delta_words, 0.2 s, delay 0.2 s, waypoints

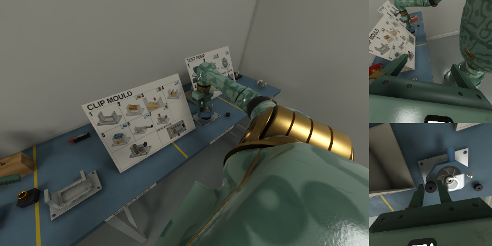R 92 469 604, -1 100 0, 78 0 62, 33. L -298 273 62, 72 46 52, 39 35 -85, 110. Base. Camera 552, 0 69 73, 100 0 0

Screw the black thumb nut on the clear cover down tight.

R left 1 ccw 21 close 33 L down 1 B500500500
